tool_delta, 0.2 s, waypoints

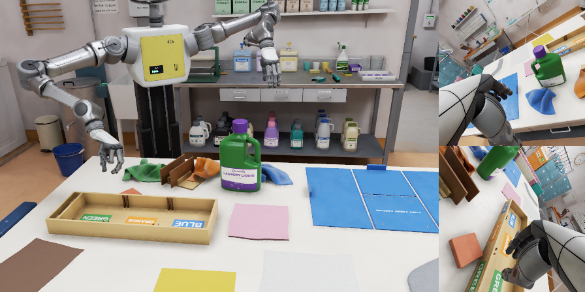R -424 590 1190, -13 94 -30, 94 1 -35, 27, tips 15 29 134, 25 73 135, 7 73 135, -10 44 71. L 202 381 1603, 0 100 0, -21 0 98, 104, tips 9 10 133, 25 -112 135, 7 -113 135, -11 -113 131. Base. Camera 746, -1 40 92, 100 4 0

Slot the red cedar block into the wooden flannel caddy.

R517507508504491507519t498489500i500511500m500511500r500500500 L500500500m500500500 B500500500
